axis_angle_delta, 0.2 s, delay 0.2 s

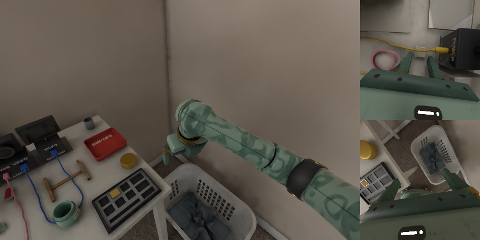R 545 -122 94, 27 6 -96, 18 -98 0, 110. L 524 579 22, -16 43 -89, 94 35 0, 39. Base. Camera 185 -21 541, 76 -19 -62, -25 -97 0

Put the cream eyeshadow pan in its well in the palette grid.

right position: 0.0 0.0 0.0
left position: -0.1 0.0 -1.1; rotation: 0.31 -0.87 -0.39 0.1
base: 0.0 0.0 0.0
